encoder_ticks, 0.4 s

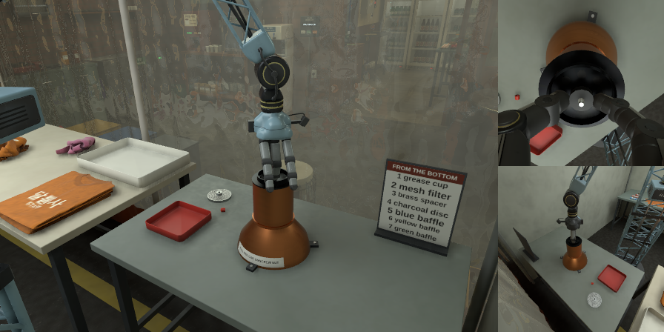R joints 41 55 -15 98 26 30 88, 487 -537 264, 1 0 -100, -94 -35 -1, 28, tips 0 -26 176, 30 124 157, 0 25 178, -30 124 157. Torso joints 787. Camera -402 -689 693, 88 22 -42, 22 -97 -3
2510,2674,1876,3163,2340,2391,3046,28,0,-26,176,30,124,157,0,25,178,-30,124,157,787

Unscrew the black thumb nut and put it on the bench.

2588,2665,1984,3161,2153,2369,2718,9,0,-10,170,30,112,167,0,1,169,-30,112,167,788
